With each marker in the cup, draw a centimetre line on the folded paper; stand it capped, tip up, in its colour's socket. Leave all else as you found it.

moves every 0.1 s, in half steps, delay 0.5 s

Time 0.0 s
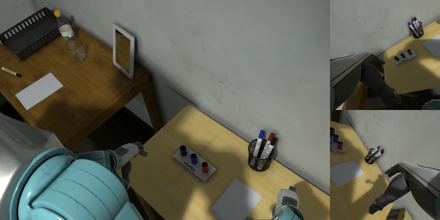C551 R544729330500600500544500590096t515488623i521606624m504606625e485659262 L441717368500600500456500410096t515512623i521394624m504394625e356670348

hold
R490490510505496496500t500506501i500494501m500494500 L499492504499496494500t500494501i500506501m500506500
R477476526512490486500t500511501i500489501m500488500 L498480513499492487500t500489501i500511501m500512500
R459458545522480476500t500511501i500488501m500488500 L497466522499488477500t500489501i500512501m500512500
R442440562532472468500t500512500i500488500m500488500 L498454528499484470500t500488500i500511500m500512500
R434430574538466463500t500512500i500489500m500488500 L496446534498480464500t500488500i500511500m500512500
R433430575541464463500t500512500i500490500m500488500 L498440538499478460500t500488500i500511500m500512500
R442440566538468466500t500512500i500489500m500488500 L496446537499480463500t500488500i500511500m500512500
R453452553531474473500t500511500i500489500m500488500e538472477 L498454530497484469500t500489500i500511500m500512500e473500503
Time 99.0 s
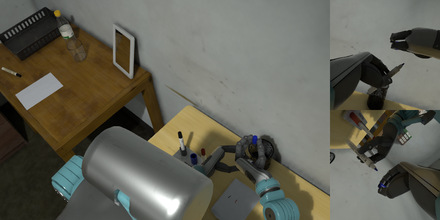C551 R534712379536496593407496536009t515534624i522558625m504559626e542740260 L526738376594534493476551417011t515467624i521441625m504441625e405744352

L494524479558512529500e500480548
L497522482559514527500e505480549
L499520483558518526500
L502518483557520524500
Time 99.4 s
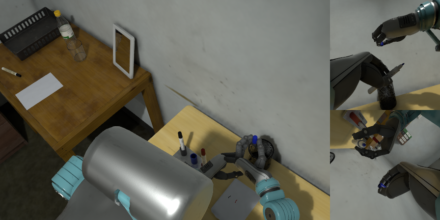C551 R534712379536496593407496536009t515534624i522558625m504559626e542740260 L524744372584553507458573446011t515467624i521441625m504441625e401741361

L502518483557520524500
L502520483560520525500
L502520483560522525500
L502520483557522524500e531472547
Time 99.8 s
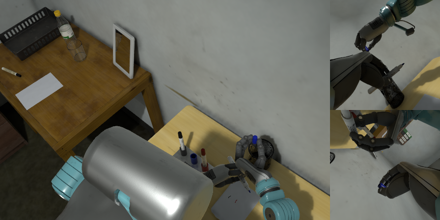C551 R534712379536496593407496536009t515534624i522558625m504559626e542740260 L522749369574562525440578483011t515467624i521441625m504441625e401737370

Rt503516495 L502520483557520524500e534472544
L501520484560520525500e539474538
L501520484560520525500e540474532
L501522484554518524500m500505498e541478527
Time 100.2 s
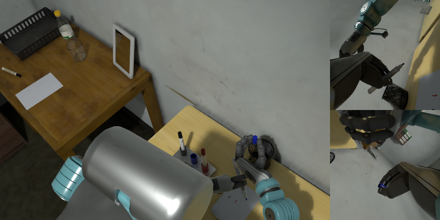C551 R534712379536496593407496536009t515534624i522558625m504559626e542740260 L522753366568560541428565524011t515467624i521441625m504441625e404733379

L500524487546516520500
L501524492534512514500
L500522497518506507500
L500516497505502504500
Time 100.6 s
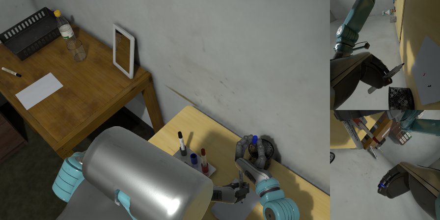C551 R534712379536496593407496536009t515534624i522558625m504558626e542740260 L522757363565551556425535556011t515467624i521441625m504441625e411728388

hold
hold
hold
hold
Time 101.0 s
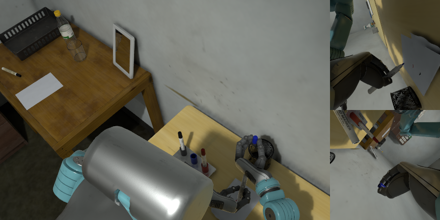C551 R534712379536496593407496536009t516534624i522558625m504558626e542740260 L523761361566542563429506570011t515467624i521441625m504441625e418724391

hold
L500508500
L500514500
L500516500
L500512500
hold
L501502502
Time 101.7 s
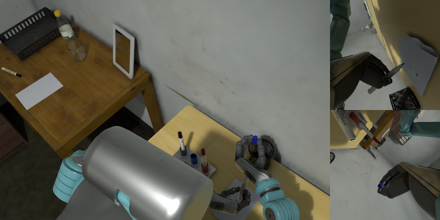C551 R534712379536496593407496536009t516534624i522558625m504558626e542740260 L523762361566542563429505570011t515467624i521441625m504441625e418725391

L504500505
L506500508
L506500508
L506500508
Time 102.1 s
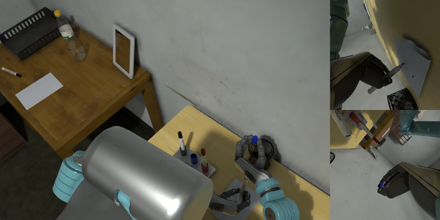C551 R534712379536496593407496536009t516534624i522558625m504558626e542740260 L523765361565542563429505570011t515467624i521441625m504441625e418726390

L505500506
L505500506
hold
L501496502
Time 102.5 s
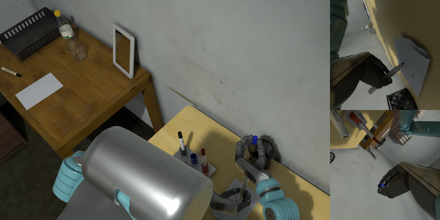C551 R534712379536496593407496536009t516534624i522558625m504558626e542740260 L523766362566542563429505570011t515466624i521441625m504441625e418726390

L500486500
L500478500
L500482500
hold
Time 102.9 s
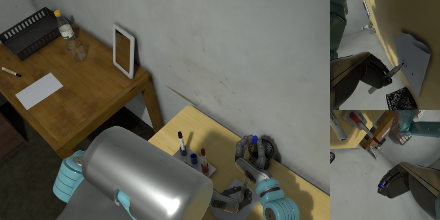C551 R534712379536496593407496536009t516534624i522558625m504558626e542740260 L524765363565542563429505570011t515466624i521441625m504441625e419726390

hold
hold
hold
L498492501496498498500
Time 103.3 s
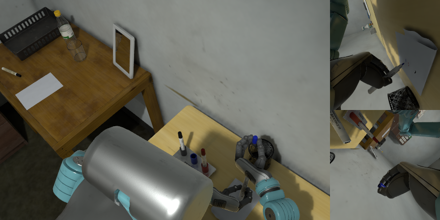C551 R534712379536496593407496536009t516534624i522558625m504558626e542740260 L524763363566542563429505570011t515467624i521441625m504441625e419725391

L500482503488496494500e495496506
L499476506471490489500e483502498
L500474510457486483500e469512486
L500476513447482478500e460520475
L498478514443480476500e461526469
L498480514443480476500e462528464
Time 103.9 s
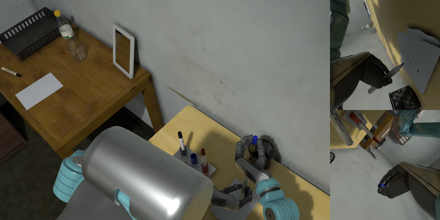C551 R534712379536496593407496536009t516534624i522558625m504558626e542740260 L524762364565542563429506570011t515467624i521441625m504441625e419724392

L498480514443480476500e467528460
L499480516443480476500e470526458
L498480514443480476500e474526454
L498482514443480476500e478526452
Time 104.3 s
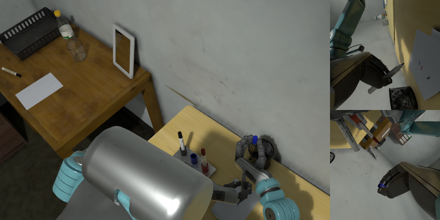C551 R534712379536496593407496536009t516534624i522558625m504558626e542740260 L524757365565552556425532558011t515467624i521441625m504441625e414726390

L498482514443480476500
L498482514443480476500
L498480514443482476500
L502478516444486473500e493520452
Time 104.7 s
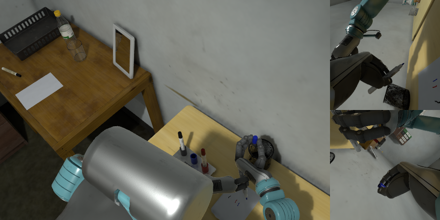C551 R534712379536496593407496536009t516534624i522558625m504558626e542740260 L524753368567561542427563527011t515467624i521441625m504441625e407731382

L505478516444488470500e499520456
L508480517444492470500e503520452
L508478517444494470500e508520445
L509478518443494468500e512518440
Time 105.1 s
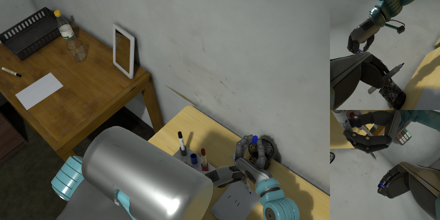C551 R534712379536496593407496536009t516534624i522558625m504558626e542740260 L524749370573563526438577487011t515467624i521441625m504441625e402737372

L511478517443494468500
L511478514444496467500
L509480515444496467500
L511482517446494469500
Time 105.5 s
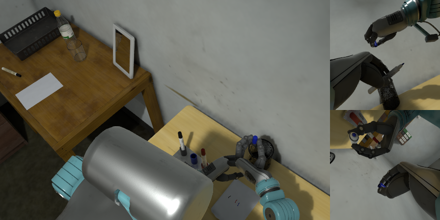C551 R534712379536496593407496536009t516534624i522558625m504558626e542740260 L525745373584554508456575451011t515467624i521441625m504441625e402741362

L515482519447494470500
L520486520448494472500
L522490521452496474500
L518494517461496479500
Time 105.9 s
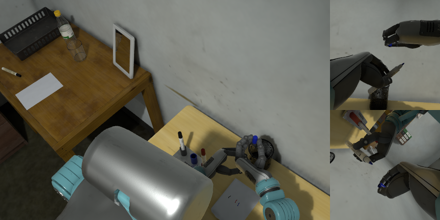C551 R534712379536496593407496536009t516534624i522558625m504558626e542740260 L528739376594534492473556422011t515467624i521441625m504441625e405744350

L513496513473498485500
Rt501516495m500494497 L508498507485498491500
hold
hold
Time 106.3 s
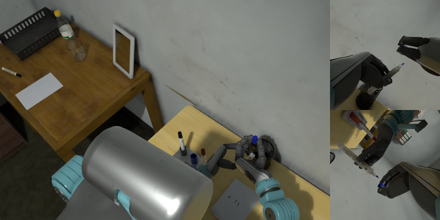C551 R534712379536496593407496536009t516534624i522558625m504558626e542740260 L531735379599509487485526405011t515467624i521441625m504441625e413746337

hold
hold
R500504500501500494500
R498508501499502493500
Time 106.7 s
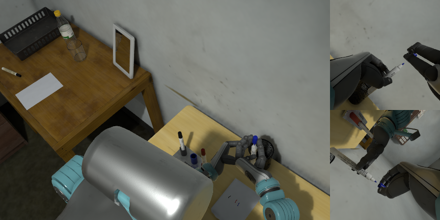C551 R534712379536496593407496536009t516534624i522558625m504558626e542740260 L534733382599494488489507401011t515467624i521441625m504441625e420746332

R500512503
R501516502500500497500
R501520502
R501522502500500500500
R500522500
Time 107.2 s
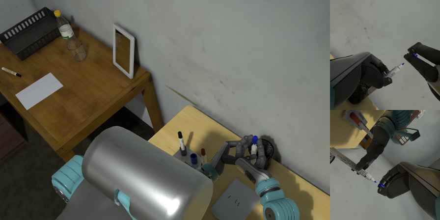C551 R534712379536495593407497536009t515534625i522558625m504558625e543740260 L534733382599494489489507401011t515467624i521441625m504441625e420746332

R500518500
R501514502
R501508502
R500504500
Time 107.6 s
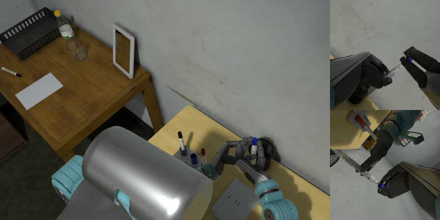C551 R534715379536494593407500536009t515534625i522558625m504558625e543739259 L534733382599494489489507401011t515467624i521441625m504441625e420746332

hold
hold
hold
hold
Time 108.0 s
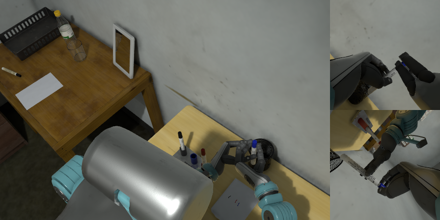C551 R534719380536494593407499536009t515534625i522558625m504558625e545739258 L534733382599494489489507401011t515467624i521441625m504441625e420746332

Rt500508498i499494498m500497499
Rt499500500i500499500m500499500
Rt500499500i500501500m500501500
Rt500499500i500502500m500502500
Rt500499500i500502500m500503500
Rt500498500i500503500m500503500
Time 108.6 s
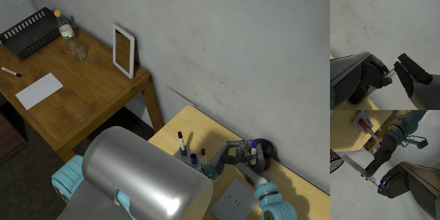C551 R534720380536494593407499536009t515533625i522558625m504558625e545739258 L534733382599494489489507401011t515467624i521441625m504441625e420746332

Rt500493500i500508500m500508500
Rt500488500i500513500m500513500
Rt500485500i500516500m500516500
hold
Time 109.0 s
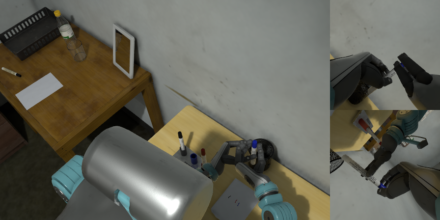C551 R534720380536494593407499536014t515531625i521560626m504560626e545739258 L534733382599494489489507401011t515467624i521441625m504441625e420746332

Rt500494499
hold
hold
hold
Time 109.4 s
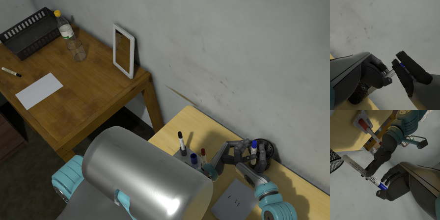C551 R534720380536494593407499536033t515522625i521570626m504571626e545739258 L534733382599494489489507401011t515467624i521441625m504441625e420746332

R498500494
R495502486
R490502475
R486502463
R499498453500496500500 L492494503500504500500
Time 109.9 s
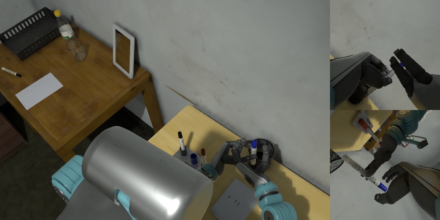C551 R534720380536494593407499536050t515514624i521579626m504579626e545739258 L534733382599494489489507401011t515467624i521441625m504441625e420746332

R521490446502488499500e584438442 L477484510498508501500e452502572
R529486452502484499500e627400452 L469480516498510501500
R531488468500488500500e627384475 L471484515498510501500
R527492482500492500500e615378502 L474488512498510501500
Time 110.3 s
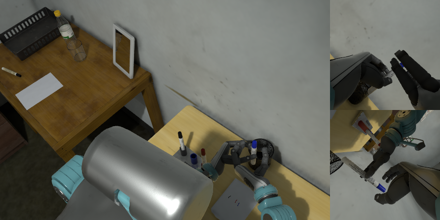C551 R533720377536494593407499536050t515514624i521579626m504579626e544739255 L534733382599494489489507401011t515467624i521441625m504441625e420746332

R528496484500494500500e600372511 L476488511500510500500
R530496480500494500500e569390505 L477486513500508500500
R528494478498494501500 L477486510500508500500
R522492480500492500500 L477486510498508501500
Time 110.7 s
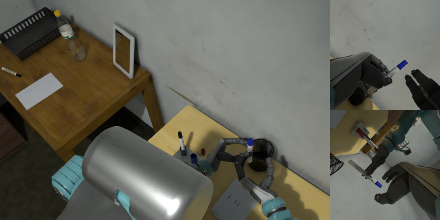C551 R535718367530494595405499530050t515514624i521579626m504579626e558727244 L530731384599495485485506401011t515467624i521441625m504441625e413746343

R524492482499490498500 L463488518498514501500
R530490477499488498500 L438492531498522501500
R527490476500490500500 L416494542498530501500
R515496486 L409496545497532502500
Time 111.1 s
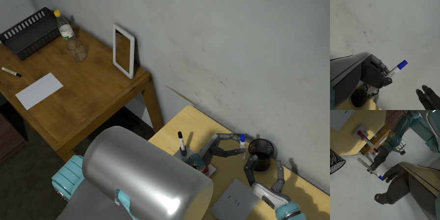C551 R541717363526494596403499526050t515514624i521579626m504579626e578703244 L525728386597495478479506402011t515467624i521441625m504441625e405744354

R505500496 L407498547497532502500
L409500545497534502500e432416553
L413504545497532502500
L421508541497528502500
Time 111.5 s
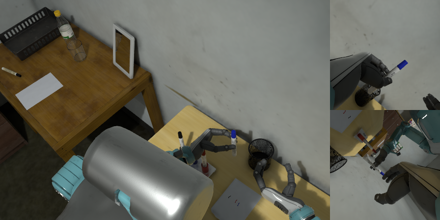C551 R546715358519494598402500519050t515514624i521579626m504579626e582691242 L517726390595496469469505405011t515467624i521441625m504441625e394737365

L439524529498522501500
L467544516500514500500
L489562506500506500500
L500570500
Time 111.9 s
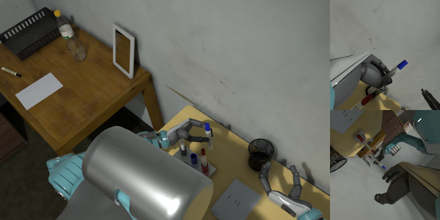C551 R548715356517494598401499517050t515514624i521579626m504579626e582688241 L497726398585497447447502415011t515467624i521441625m504441625e377721378

L502566499
L502552499t499487496i500506498
L500532500
L500514500
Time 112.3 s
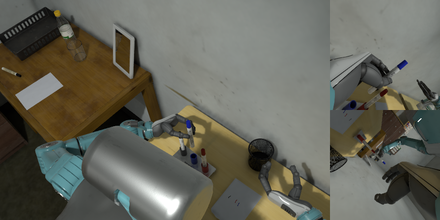C551 R548715356517494598401499517050t515514624i521579626m504579626e582688241 L484730404576497435435500424011t515467624i521441625m504441625e373713382

hold
hold
hold
hold
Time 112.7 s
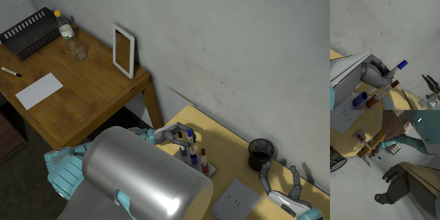C551 R548715356517494598401499517050t515514624i521579626m504579626e582688241 L484743404575497434434500425011t515466624i521441625m504441625e378720380

L499506498498500501500
L499510498498500504500
L499512498
L500510500
L500516500
L500520500
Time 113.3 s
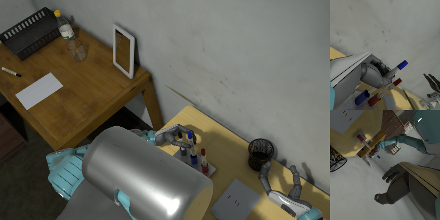C551 R548715356517494598401499517050t515514624i521579626m504579626e582688241 L484745404575497434434500425011t514466624i521441625m504440625e379721380

L500514500
hold
hold
L501514502
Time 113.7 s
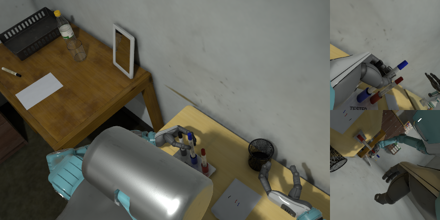C551 R548715356517494598401499517050t515514624i521579626m504579626e582688241 L483747404575498434434498425011t514466624i521441625m504440625e379721380

L501528502
L500534500
L500532500
L500524500
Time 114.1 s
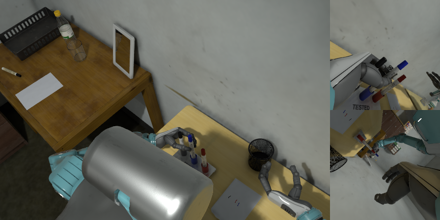C551 R548715356517494598401499517050t515514624i521579626m504579626e582688241 L483750404575498434434498425011t514466624i521441625m504440625e380722379

L500516500
hold
hold
hold
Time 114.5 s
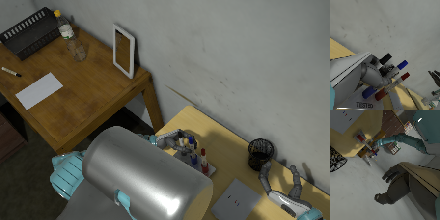C551 R548715356517494598401499517050t515514624i521579626m504579626e582688241 L483755404575498434434498425011t514466624i521441625m504440625e382724378

Lt500493498i500503499m500503499
Lt499500500i500501500m500501500
Lt500501500i500499500m500499500
Lt500501500i500498500m500498500
